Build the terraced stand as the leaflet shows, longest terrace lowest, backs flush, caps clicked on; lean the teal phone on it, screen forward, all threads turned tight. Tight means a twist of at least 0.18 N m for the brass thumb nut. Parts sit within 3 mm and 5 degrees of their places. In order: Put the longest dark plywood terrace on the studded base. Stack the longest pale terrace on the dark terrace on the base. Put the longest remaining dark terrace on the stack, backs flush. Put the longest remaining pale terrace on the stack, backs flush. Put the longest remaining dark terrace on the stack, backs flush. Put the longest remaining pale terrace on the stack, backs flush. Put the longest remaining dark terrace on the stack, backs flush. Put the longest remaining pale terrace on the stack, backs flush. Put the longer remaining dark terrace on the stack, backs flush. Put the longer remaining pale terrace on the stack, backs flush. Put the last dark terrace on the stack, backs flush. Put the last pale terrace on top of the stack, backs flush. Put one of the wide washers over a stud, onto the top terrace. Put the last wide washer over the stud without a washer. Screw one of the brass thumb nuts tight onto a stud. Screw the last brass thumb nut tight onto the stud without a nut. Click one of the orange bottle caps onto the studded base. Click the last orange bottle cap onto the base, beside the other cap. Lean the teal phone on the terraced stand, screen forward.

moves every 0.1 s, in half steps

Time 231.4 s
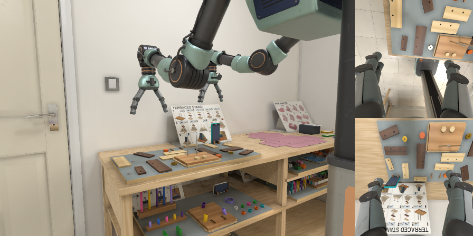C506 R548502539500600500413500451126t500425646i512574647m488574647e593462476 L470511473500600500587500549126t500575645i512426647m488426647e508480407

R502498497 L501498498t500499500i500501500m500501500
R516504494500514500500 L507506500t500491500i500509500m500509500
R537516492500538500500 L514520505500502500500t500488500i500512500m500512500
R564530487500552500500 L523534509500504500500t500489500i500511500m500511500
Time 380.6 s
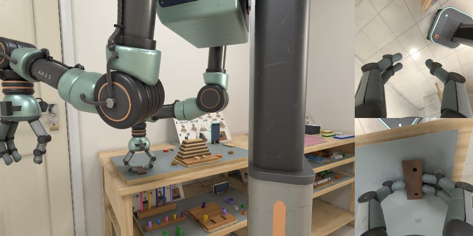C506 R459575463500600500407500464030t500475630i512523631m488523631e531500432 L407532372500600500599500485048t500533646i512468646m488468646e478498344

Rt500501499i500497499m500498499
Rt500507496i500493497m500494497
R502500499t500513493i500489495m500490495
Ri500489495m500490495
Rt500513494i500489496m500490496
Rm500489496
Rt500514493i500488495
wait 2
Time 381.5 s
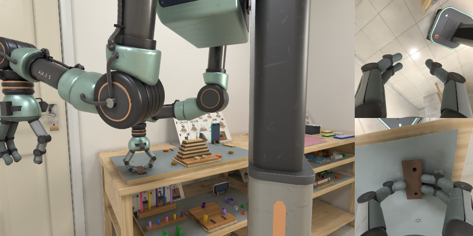C506 R459575463500600500407500464028t500476629i512521630m488521630e531500432 L407532372500600500599500485048t500533646i512468646m488468646e478498344

R502484499500512500500t500515492i500487494m500488495
R500462500500526500500
R494434506500546500500
R489416512500564500500
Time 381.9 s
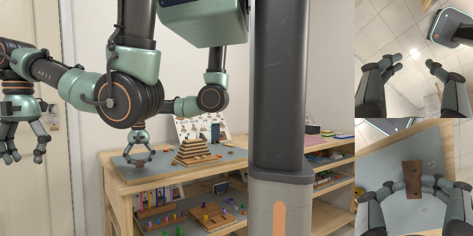C506 R458565464500600500401500488027t500476630i512521630m488521630e531500431 L407532372500600500599500485048t500533646i512468646m488468646e478498344

R484404516500574500500
R481398519500576500500
R478396522500576500500
R480402521500574500500
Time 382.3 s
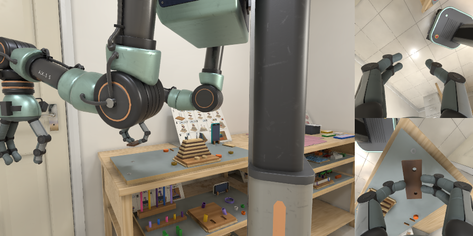C506 R454544468500600500409500542027t500476630i512520630m488521630e527500435 L407532372500600500599500485048t500533646i512468646m488468646e478498344

R479414519500574500500
R482430516499570498500
R490462509499544498500
R499486503500516500500
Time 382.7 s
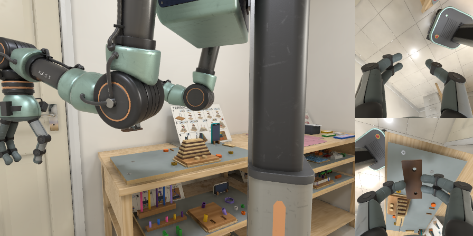C506 R451532471500600500433500575027t500476630i512520630m488521630e520499440 L407532372500600500599500485048t500533646i512468646m488468646e478498344

hold
hold
B500499499
B496493493
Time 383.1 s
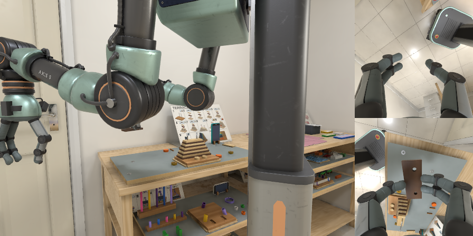C506 R451532471500600500434500575027t500476630i512520630m488521630e520499440 L408532372500600500599500485048t500533646i512468646m488468646e478498344

B488481480
B480468466
B474458456
B469452449
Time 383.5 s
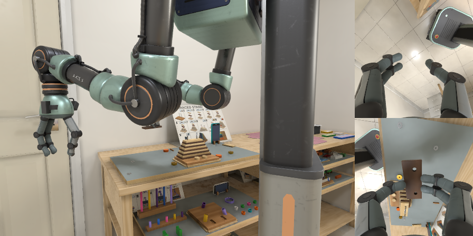C506 R476532488500600500442500581027t500476630i512520630m488521630e538499448 L422532394500600500597500475048t500533646i512468646m488468646e487498356

R509500505 B468451447
B470454450
B475461457
B482471468
